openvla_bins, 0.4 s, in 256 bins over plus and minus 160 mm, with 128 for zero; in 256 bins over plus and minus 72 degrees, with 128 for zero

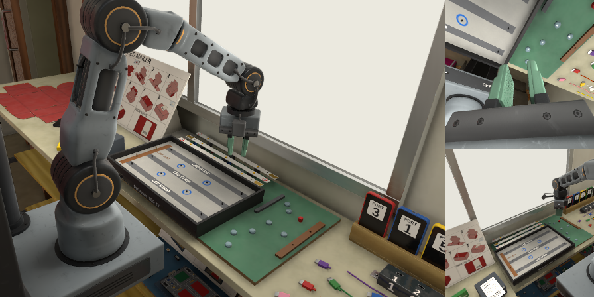R 38 1 1016, -7 88 46, 99 11 -8, 23. Base. Camera 698, 6 -88 -47

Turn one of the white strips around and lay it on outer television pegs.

108 119 202 129 102 114 60 128 128 128
